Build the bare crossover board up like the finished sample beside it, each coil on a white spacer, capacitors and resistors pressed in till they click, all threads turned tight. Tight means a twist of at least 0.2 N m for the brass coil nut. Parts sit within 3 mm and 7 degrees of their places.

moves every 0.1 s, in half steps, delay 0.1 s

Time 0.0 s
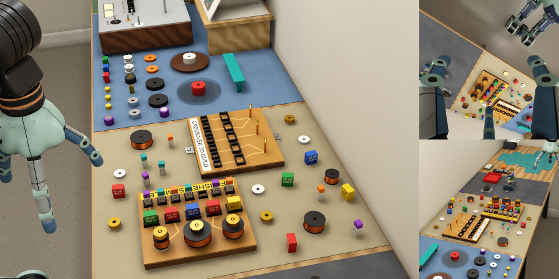C539 R430628388501600500479500598142t500418647i571541647m429541647e350554421

hold
B504500500
B515500500
B530500500
B544500500
B554500500
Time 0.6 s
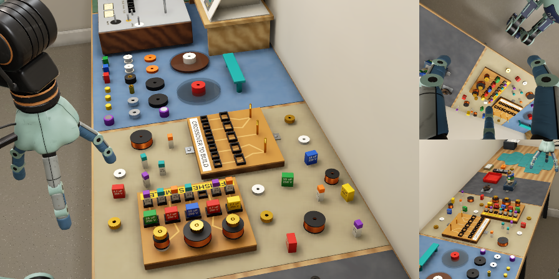C539 R438627390501600500479500598142t500418647i571541647m429541647e356554423

B558501499
B558501499
B553500500
B544500500
B533500500
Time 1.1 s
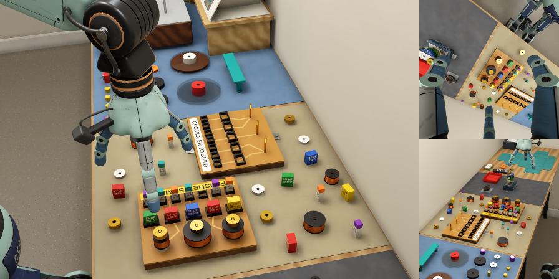C539 R469628396501600500479501598142t500418647i571541647m429541647e386554429

B519500500
hold
hold
hold
hold
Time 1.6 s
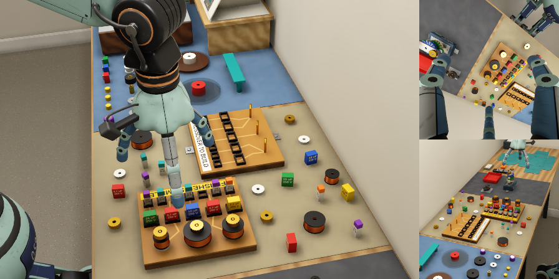C539 R475628398501600500479500598142t500418647i571541647m429541647e395554431

hold
hold
hold
hold
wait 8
R494500511t500511500i491495500m509495500
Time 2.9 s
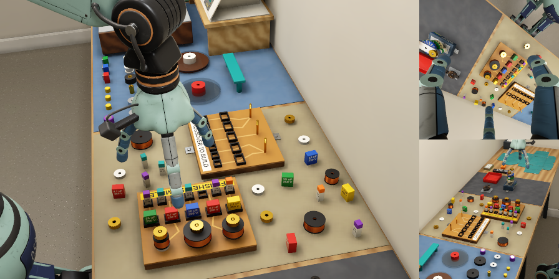C539 R475628398501600500479500598142t500418647i571541647m429541647e395554431

R485500524500502500500t500512500i490494500m510494500
R476500542500504500500t500510499i491495499m509495499
R467502559500506500500t500507499i491495499m509495499
R455506577500512500500t500506500i490494500m510495500
R449510588500516500500t500506500i489494500m511494500
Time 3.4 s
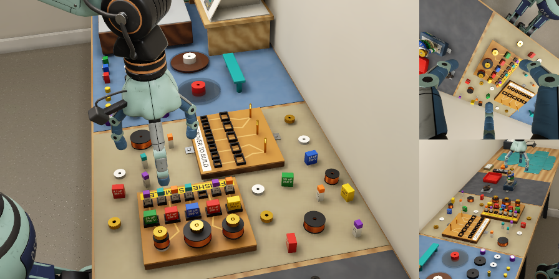C539 R469628409501600499483501599115t500433646i557533646m443533646e388552435

R446514594502520502500t500506500i489494500m511494500
R446518594502524502500t500507500i490494500m510494500
R446524592502526500500t500508500i490494500m510494500
R446532594502526500500t500508500i490494495m510494495
R449540590502524500500t500509500i490494492m510494492
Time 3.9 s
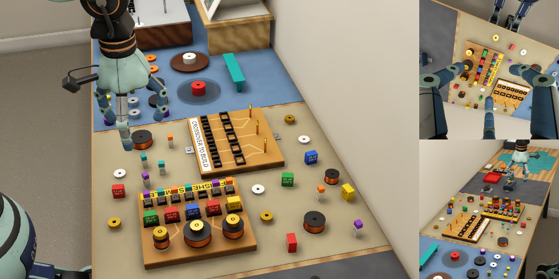C539 R454634434501600499505501600084t500444647i541523646m459524646e371549437

R452548585502524500500t500509500i488493487m512493487
R454558583502526502500t500511496i490494490m510494490
R457568578502526502500t500512492i491495494m509495494
R461580568502524500500t500512489i497499498m503498498
R467588559502524500500t500513490i497498500m503498500
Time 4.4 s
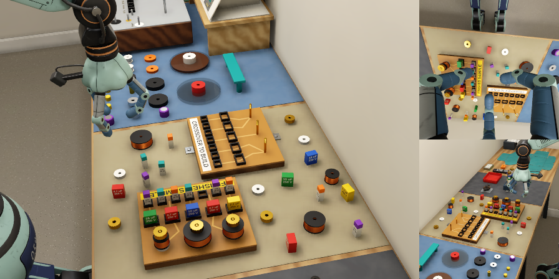C539 R441652458501600499530501595045t500463639i524514633m476514633e369549430

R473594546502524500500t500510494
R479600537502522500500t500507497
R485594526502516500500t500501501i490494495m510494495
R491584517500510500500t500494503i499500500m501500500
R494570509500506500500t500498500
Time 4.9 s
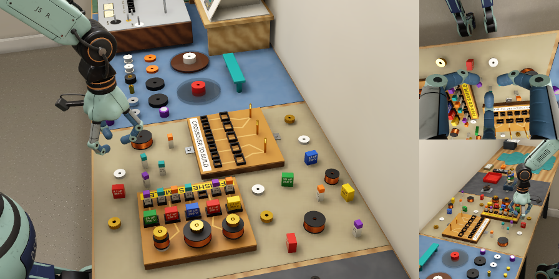C539 R436674467500600500545500589030t500473634i518510631m482511631e381550434

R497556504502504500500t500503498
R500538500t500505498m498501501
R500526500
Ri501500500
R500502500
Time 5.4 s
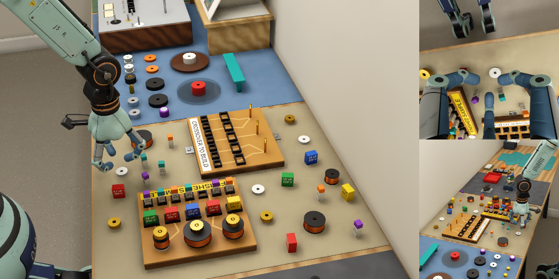C539 R435686468500600500547500588034t500474633i521513633m479513633e392553441

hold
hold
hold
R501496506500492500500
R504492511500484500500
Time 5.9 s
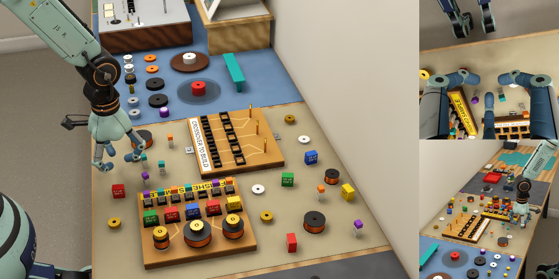C539 R435686468500600500547500589034t500474633i522513633m479513633e392553441

R505494515500474500500
R505498515500468500500
R503500515500466500500
R505500517500464500500
R505500517500464500500
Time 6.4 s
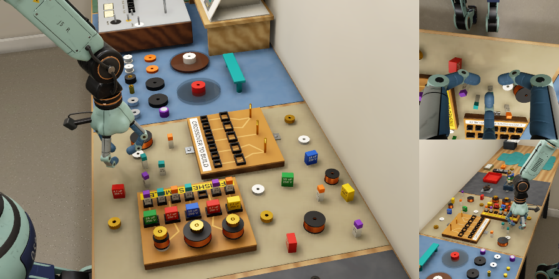C539 R436685472500600500521500598034t500474633i522513633m479513633e393554442

R505500517500466500500
R503500515500474500500
R504500513500484500500
R502500509
R501500504502498500500
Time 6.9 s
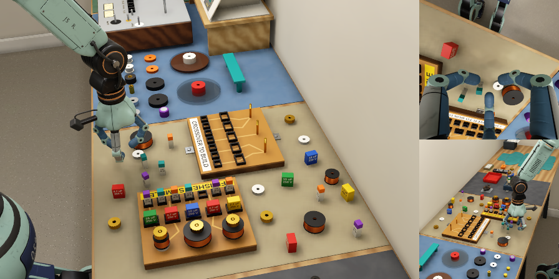C539 R438685476500600499497501600034t500474633i522513633m479513633e395554443

R500500500
R500500498500500500500
hold
hold
R503500507500502500500
R506500513500506500500
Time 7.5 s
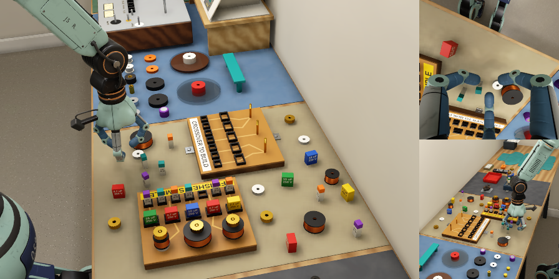C539 R438685476500600500497500600034t500474633i522513633m479513633e395554443

R512500525500512500500
R519500532500518500500
R519500532500520500500
R515500529500518500500
R510500520500510500500
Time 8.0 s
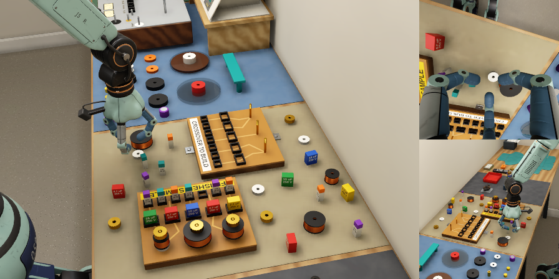C539 R442685483500600500511500599034t500474633i522513633m479513633e399556447

R506500511500504500500
R505500507
R502500502
hold
hold
hold
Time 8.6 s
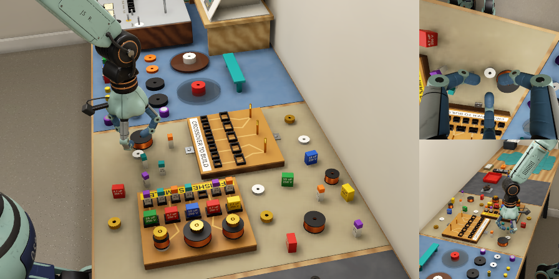C539 R443685486500600500514500599034t500474633i522513633m479513633e400557449

R502504502500490500500
R502510502500480500500
R501516504500478500500
R501522504500480500500
R502534502500486500500
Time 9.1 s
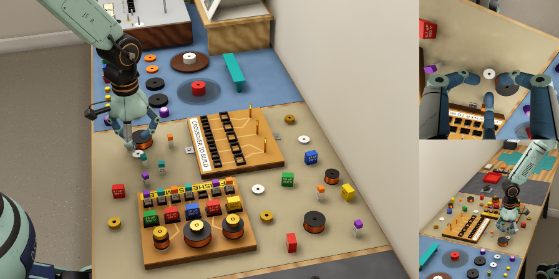C539 R443688487500600500501500600034t500474633i522513633m479513633e402558450

R500542500
R500540500
R500532500
R500522500
R500514500
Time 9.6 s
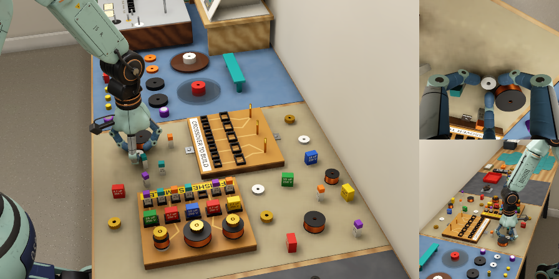C539 R443698487500600499497501600034t500474633i522513633m479513633e408562455

hold
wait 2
Rt500505500i496498500m504497500
hold
Rt500505500i496498500m505497500
Rt500503500i496497500m505497500
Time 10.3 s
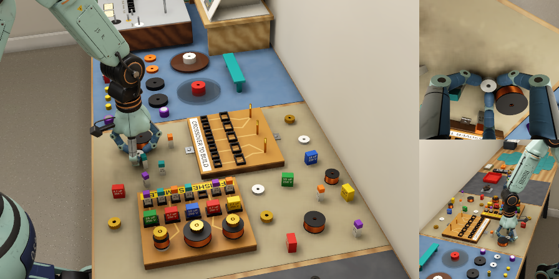C539 R443699487500600500497500600028t500478633i520511633m481511633e409563455

Rt500503500i496497500m505497500
Rt500499499i499500499m501499499
Rt500501498i497499497m503498497
Rt500503497i495498496m505497495
R500496500m505497497
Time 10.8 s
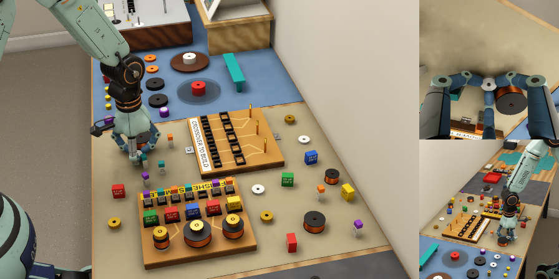C539 R443699487500600500497500600022t500480632i517510632m484509632e409563455

R500488500t500503499i497498499m504498498
R500474500t500502499m502499499
R500458500i498497499m502499499
R509446504t500502499
R526438511500502500500
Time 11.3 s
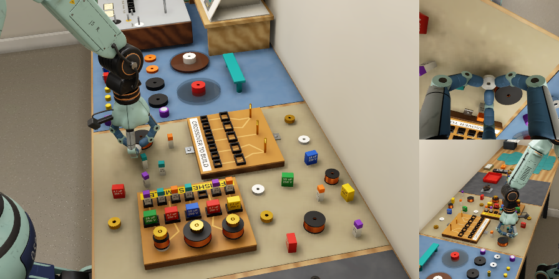C539 R444692487500600500497500600021t500480632i516510632m485509632e406560453

R551442520500504500500
R574456530500504500500
R589470535500506500500
R597480538500508500500
R597490538500508500500i497496498m502498499
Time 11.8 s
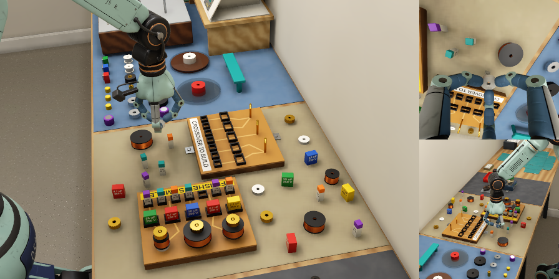C539 R462679494500600500501500600021t500480632i516510632m485509632e407561452

R596496540500508498500t500503499
R596498540500508498500i496496497m503498498
R598500541500508498500t500504498
R597502538500508498500m503498499
R593500537500508498500
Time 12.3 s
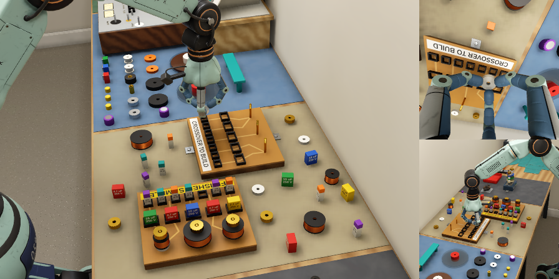C539 R488678505500600499509501600021t500480633i516509632m485508632e422574462

R589500537500508498500
R579500533500506498500
R566502526
R553502520
R540506516500502498500i497495497m502498498
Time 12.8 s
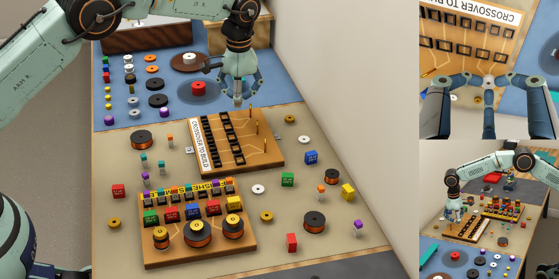C539 R509678513500600499513501599021t500480633i516509632m485508632e436593470

R525510509i498496498m501499499
R511508504t500503498i498497498
hold
R500500502
Rm501499499
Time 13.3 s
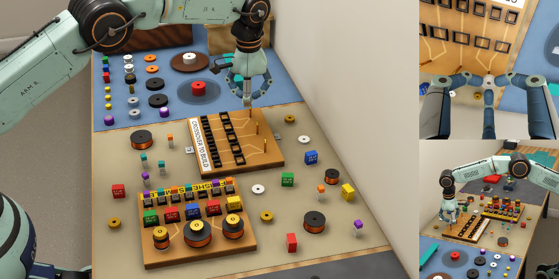C539 R514679515500600499514501599021t500480632i517509632m485508632e440601472

hold
hold
R504502501500500498500
R508504503501500496500
R509506504501500494500
R509506504501500494500
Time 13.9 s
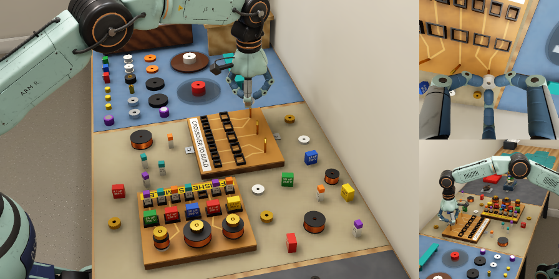C539 R515680515502600500514500599021t500480632i517509632m485508632e440601472

R506510501
R502518500
R500522500
R500526500
R502530502t500504498i496497498m501498499
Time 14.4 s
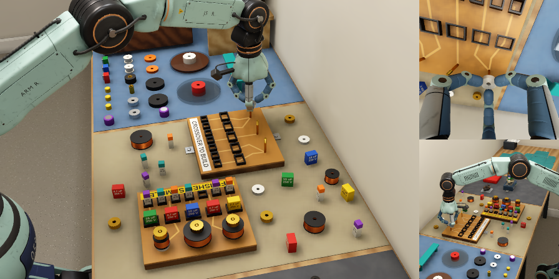C539 R516684516504600500514500599022t500480632i517509632m485508632e440602472

R502526502i497498499m501499500
R500526502t500504498i496498498
R500526502m502499499
R502520502t500505498i496497498
R502514500
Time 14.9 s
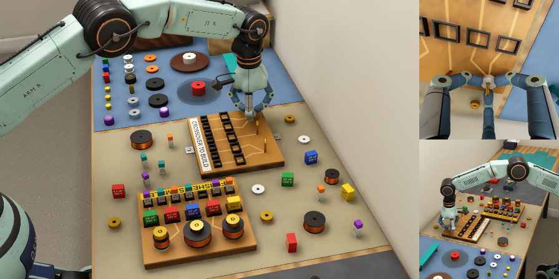C539 R516691516504600500514500599021t500479632i517508632m485507632e441604473

R502510500t500504498
R502506502
hold
R500502502i495497497
hold
hold
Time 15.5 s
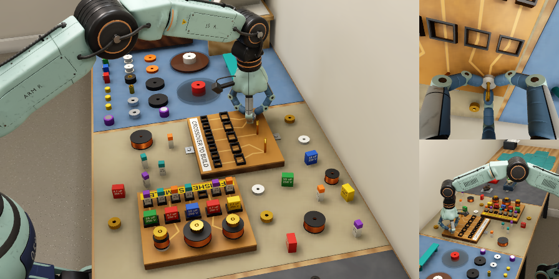C539 R516693516504600500514499599021t500479633i518508632m485507632e442605473

Rt500502499i498499499m501499500
Rt500501500i500499500m501500500
Rt500498500i502501500m498501500
Rt500495500i504502500m496503500
Rt500494500i505504500m493504500
Rt500497500m494504500
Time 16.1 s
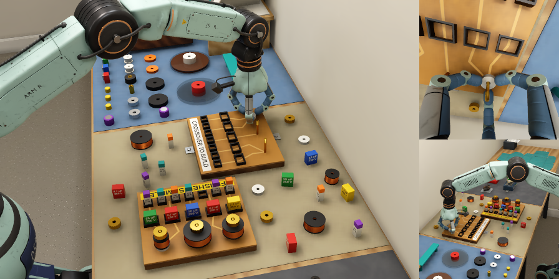C539 R516693516504600500514499599025t500477633i519509632m484508632e442605473

Ri501503500
hold
R500494500
R500484498
R500470490
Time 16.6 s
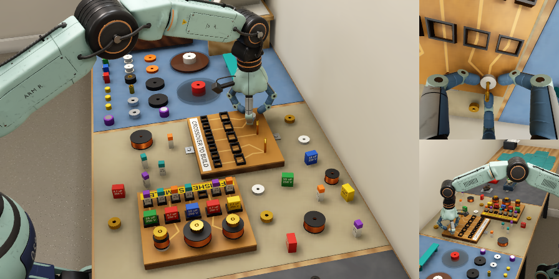C539 R516693516504600500514499599035t500474633i522513632m478512632e442605473

R500456476500502500500
R499452451500506500500
R498458422500512502500
R498470402502516502500
R499482396502518502500
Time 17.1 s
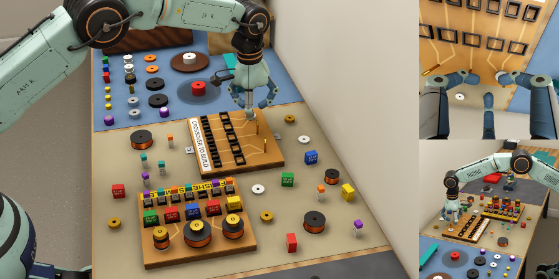C539 R516682505504600500519499598035t500474633i522513632m478512632e439595467

R497490394499520504500
R497496394499520504500
R498500392499520504500
R497504394500520502500
R498508402500516502500
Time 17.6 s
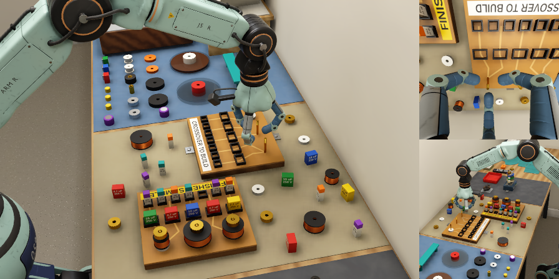C539 R515680476502600501537499593035t500474633i522513632m478512632e437585452

R497510416500512502500
R499518431500510502500
R500522447
R500522465498502500500
R499520482
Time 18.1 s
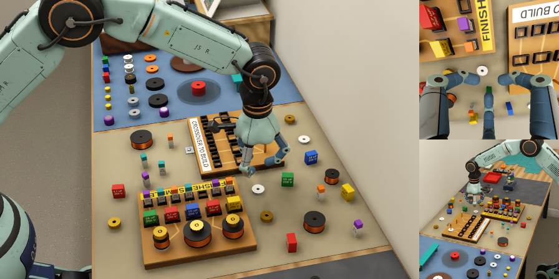C539 R514683455500600501547499589035t500474633i522513632m478512632e437582443

R499514494
R500508498
hold
R500500500
hold
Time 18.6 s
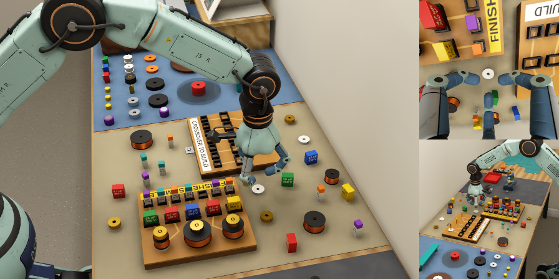C539 R514687452501600500547500588035t500474633i522513632m478512632e438583443

hold
R500508500
R502518498
R505532497
R507542497
R504544499
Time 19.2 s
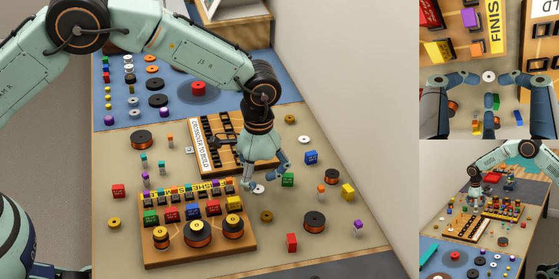C539 R515692452501600500547500588035t500474633i522513632m478512632e440585443

R500536500
R500524500
R500516500
hold
hold
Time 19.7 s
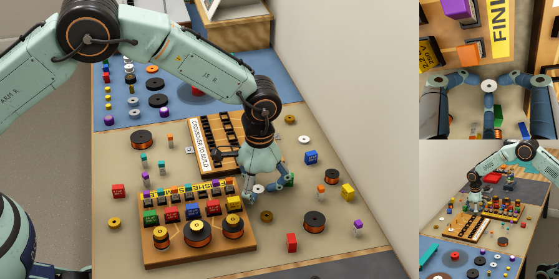C539 R515699452500600500547500588035t500474633i522513632m478512632e443589443

hold
Rt500506500i496498500m504499500
hold
Rt500505500i496498500m504498500
Rt500503500i496497500m504498500
Rt500503500i496497500
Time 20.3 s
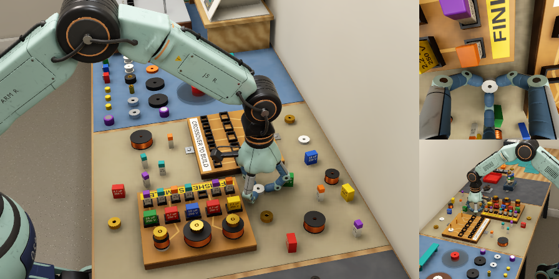C539 R515699452501600500547500588025t500480633i518511632m482511632e443589443

Rt500499500i499499500m501500500
Rt500501498i497498497m503498498
Rt500502498i495498497m505497497
R500500500i496498497
R500492500t500503499i495498498
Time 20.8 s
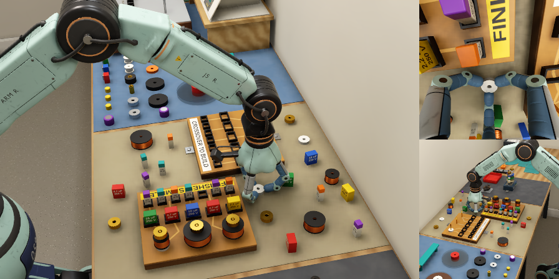C539 R515699452501600500547500588023t500480632i517509632m483510632e443589443

R500480502
R499464504
R501450508
R503438527500500502500
R503436549
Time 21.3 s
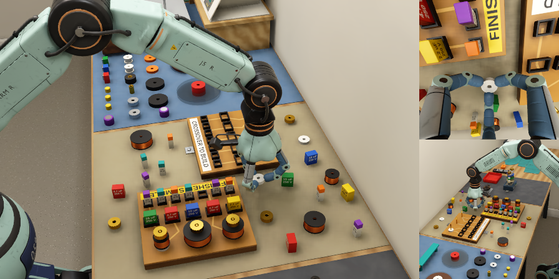C539 R516690453501600500547500588022t500481632i517509632m483509632e440586443

R505448574
R507462595
R507482603
R507496603
R506500597
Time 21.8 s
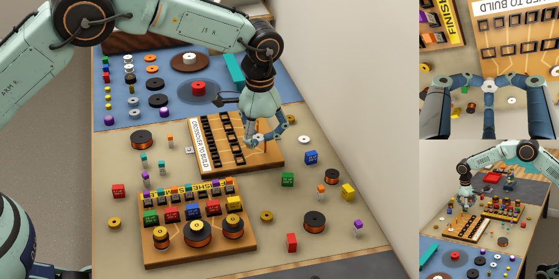C539 R517679476500600500547500588022t500481632i517509632m483509632e439586452

R505500584502500498500
R504502568
R503504551
R502508533
R501510518
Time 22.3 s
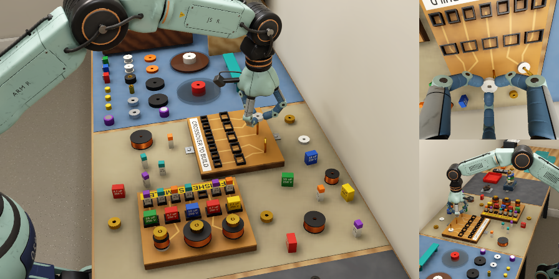C539 R518680495500600500547499588022t500481632i517509632m483509632e441594461

R501508508
hold
hold
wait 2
R502502500500500502500
R502506500
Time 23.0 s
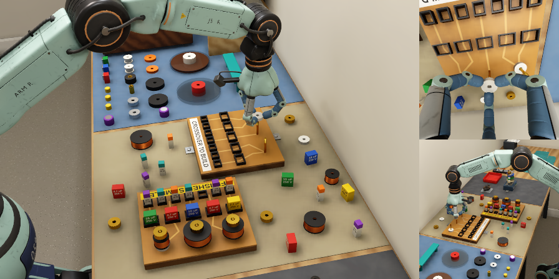C539 R518681497500600501547499588022t500481632i517509632m483509632e442596463

R502514500500500502500
R500518500
R500522500
R500524500
R500524500
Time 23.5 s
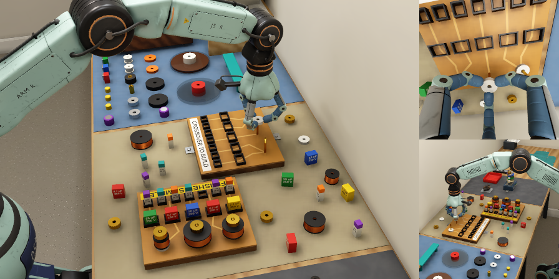C539 R518686497499600500547500588022t500481632i517509632m483509632e443599463

R500526500
R500526500
R500524500
R500520500
R500514500
